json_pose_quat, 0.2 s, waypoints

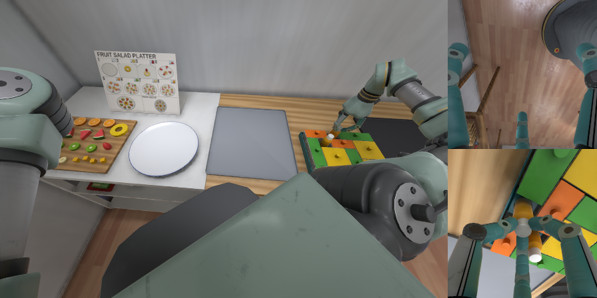R 216 -717 108, 1 0 -100, -77 63 0, 16, tips 0 -15 146, 15 9 146, -13 8 147. L 300 379 274, 0 0 -100, 0 -100 0, 142, tips 0 82 147, 71 -41 147, -71 -41 147. Base. Head -31 54. Camera 86 -41 590, 50 -30 -81, -52 -85 0
{"right": {"position": [0.216, -0.717, 0.108], "rotation": [0.003, -0.428, 0.904, 0.000], "gripper": 0.016, "thumb": [0.000, -0.015, 0.146], "index": [0.015, 0.009, 0.146], "middle": [-0.013, 0.008, 0.147]}, "left": {"position": [0.300, 0.379, 0.274], "rotation": [0.000, -1.000, 0.000, 0.001], "gripper": 0.142, "thumb": [0.000, 0.082, 0.147], "index": [0.071, -0.041, 0.147], "middle": [-0.071, -0.041, 0.147]}, "base": [0.000, 0.000, 0.000], "head": [-0.546, 0.948]}

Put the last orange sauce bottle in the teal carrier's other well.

{"right": {"position": [0.216, -0.718, 0.100], "rotation": [0.003, -0.428, 0.904, -0.001], "gripper": 0.001, "thumb": [0.000, 0.005, 0.134], "index": [-0.010, -0.004, 0.130], "middle": [0.012, -0.009, 0.129]}, "left": {"position": [0.299, 0.378, 0.274]}}
